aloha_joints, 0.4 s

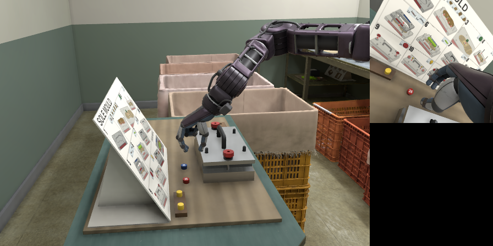R joints 92 33 -110 104 48 -62 84, 547 -65 112, 0 0 -100, 100 5 0, 27, tips 13 20 104, 20 59 105, 5 59 105, -8 34 56, -18 33 50. Torso joints 665. Base. Camera 367 758 483, 22 -91 -34, -97 -23 -2
[1.607, 0.570, -1.920, 1.815, 0.836, -1.088, 1.474, 0.33, 0.013, 0.020, 0.104, 0.020, 0.059, 0.105, 0.005, 0.059, 0.105, -0.008, 0.034, 0.056, -0.018, 0.033, 0.050, 0.665, 0.000, 0.000, 0.000]

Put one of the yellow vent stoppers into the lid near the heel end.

[1.544, 0.299, -1.904, 1.633, 0.835, -1.061, 1.455, 0.33, 0.012, 0.020, 0.104, 0.020, 0.059, 0.105, 0.005, 0.059, 0.106, -0.008, 0.034, 0.056, -0.018, 0.033, 0.050, 0.659, 0.000, 0.000, 0.000]
